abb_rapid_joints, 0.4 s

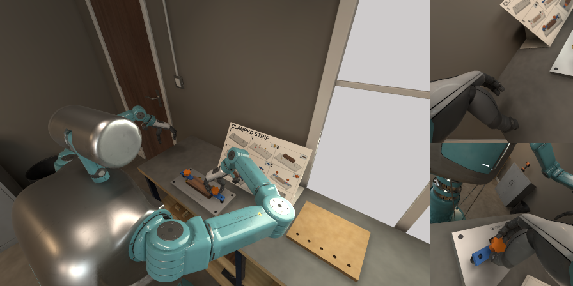R joints 81 34 -76 93 106 -74 -61, 451 -76 75, 0 0 -100, -42 91 0, 30, tips 16 24 124, 24 69 125, 6 68 125. L joints 82 67 -66 94 84 -62 -1, 567 355 150, -1 0 -100, -90 44 1, 69, tips 15 -5 125, 24 -88 126, 7 -88 126. Torso joints 257. Base. Camera -19 -474 760, 64 52 -56, 58 -81 -7
T_ROB_R: MoveAbsJ [80.6,33.5,-76.1,93.4,105.9,-74.3,-60.7], vmax, fine, tool0;
T_ROB_R: g_MoveTo 29.6;
T_ROB_R: Set_thumb [16.1,23.8,123.9];
T_ROB_R: Set_index [24.3,68.6,124.9];
T_ROB_R: Set_middle [6.1,68.3,125.0];
T_ROB_L: MoveAbsJ [82.2,66.9,-66.0,94.2,84.4,-61.5,-1.0], vmax, fine, tool0;
T_ROB_L: g_MoveTo 68.6;
T_ROB_L: Set_thumb [15.2,-4.7,124.7];
T_ROB_L: Set_index [23.8,-88.3,125.8];
T_ROB_L: Set_middle [6.7,-88.2,125.6];
Set_torso [257.5];
Set_base [0.0,0.0,0.0];

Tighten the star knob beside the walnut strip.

T_ROB_R: MoveAbsJ [80.6,43.3,-79.9,112.5,81.2,-55.8,-8.7], vmax, fine, tool0;
T_ROB_R: g_MoveTo 14.6;
T_ROB_R: Set_thumb [18.5,53.1,114.5];
T_ROB_R: Set_index [21.7,54.7,120.8];
T_ROB_R: Set_middle [5.5,52.8,119.0];
T_ROB_L: MoveAbsJ [82.3,66.8,-66.0,94.1,84.5,-61.6,-1.0], vmax, fine, tool0;
T_ROB_L: g_MoveTo 68.5;
T_ROB_L: Set_thumb [15.0,-5.1,124.7];
T_ROB_L: Set_index [23.8,-88.5,125.8];
T_ROB_L: Set_middle [6.7,-88.4,125.7];
Set_base [0.0,0.1,0.0];
